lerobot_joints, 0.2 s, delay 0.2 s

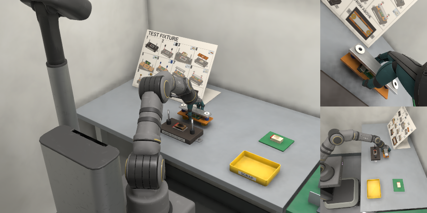R joints -32 48 -13 75 -13 26 38, 621 207 36, -1 2 -100, 100 -4 -1, 50, tips 12 8 104, 20 71 105, 5 71 105. Torso joints 463. Base. Camera -611 -636 952, 66 56 -50, 62 -78 -5
{"j1.pos": -31.7, "j2.pos": 47.5, "j3.pos": -13.2, "j4.pos": 74.7, "j5.pos": -12.9, "j6.pos": 25.8, "j7.pos": 37.9, "grip.pos": 63, "thumb_x.pos": 12.3, "thumb_y.pos": 8.2, "thumb_z.pos": 104.4, "index_x.pos": 20.1, "index_y.pos": 71.2, "index_z.pos": 105.4, "middle_x.pos": 5.4, "middle_y.pos": 71.3, "middle_z.pos": 105.2, "t1.pos": 462.6, "forward.pos": 0.0, "left.pos": 0.0, "turn_left.pos": 0.0}

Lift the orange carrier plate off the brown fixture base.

{"j1.pos": -31.8, "j2.pos": 49.4, "j3.pos": -13.7, "j4.pos": 74.6, "j5.pos": -13.0, "j6.pos": 23.9, "j7.pos": 38.6, "grip.pos": 45, "thumb_x.pos": 12.3, "thumb_y.pos": 14.2, "thumb_z.pos": 104.4, "index_x.pos": 20.1, "index_y.pos": 68.1, "index_z.pos": 105.4, "middle_x.pos": 5.4, "middle_y.pos": 68.3, "middle_z.pos": 105.2, "t1.pos": 462.7, "forward.pos": 0.0, "left.pos": 0.0, "turn_left.pos": 0.0}
